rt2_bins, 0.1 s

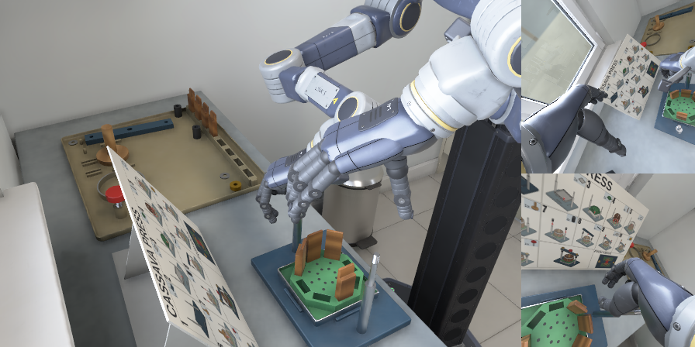R 439 129 165, 1 -1 -100, 89 -46 1, 24, tips 15 27 124, 24 66 125, 7 67 125, -10 41 64, -21 39 58. L 446 374 392, 0 0 -100, -88 48 0, 96, tips 15 12 123, 21 -106 124, 4 -106 125, -13 -107 122, -28 -104 102. Base. Camera 651 735 725, -22 -78 -59, -96 27 -1

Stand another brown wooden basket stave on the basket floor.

0 138 112 138 128 128 134 189 128 128 128 128 128 128 128 128 128 128 128 129 128 128 128 128 128 128 128 128 128 0 128 128 128 128 128 128 128 128 128 128 128 128 128 128 128 128 128 128
